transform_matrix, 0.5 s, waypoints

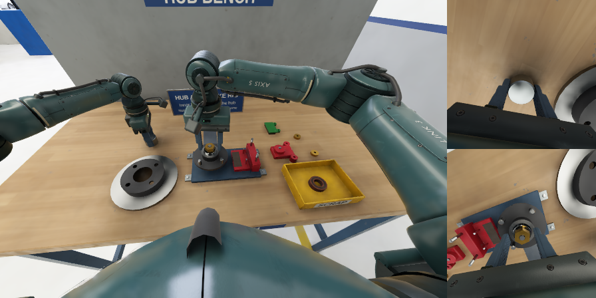R 430 5 98, 0 1 -100, 11 99 1, 47. L 566 238 19, -1 1 -100, -98 -19 0, 45. Base. Head -5 46. Camera 109 -7 412, 69 -6 -72, -9 -100 0
right matrix: -0.994 0.111 0.005 0.430 0.111 0.994 0.007 0.005 -0.004 0.008 -1.000 0.098; gripper: 0.047
left matrix: 0.190 -0.982 -0.005 0.566 -0.982 -0.190 0.005 0.238 -0.006 0.004 -1.000 0.019; gripper: 0.045
base: 0.000 0.000 0.000
head: -0.089 0.803

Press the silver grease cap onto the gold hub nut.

right matrix: -0.860 -0.510 0.010 0.430 -0.510 0.860 0.001 0.004 -0.009 -0.004 -1.000 0.098; gripper: 0.015
left matrix: 0.191 -0.982 -0.004 0.566 -0.982 -0.191 0.006 0.238 -0.006 0.003 -1.000 0.018; gripper: 0.034
